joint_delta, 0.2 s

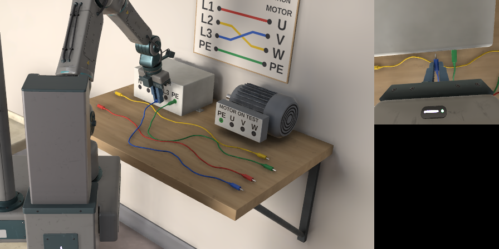R joints 7 36 -23 102 16 30 9, 569 -256 57, 19 -19 -96, -72 -69 -1, 11. Torso joints 509. Base. Camera -1280 -162 863, 89 -10 -44, -8 -100 5

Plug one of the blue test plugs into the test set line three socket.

R495508488489517507485489
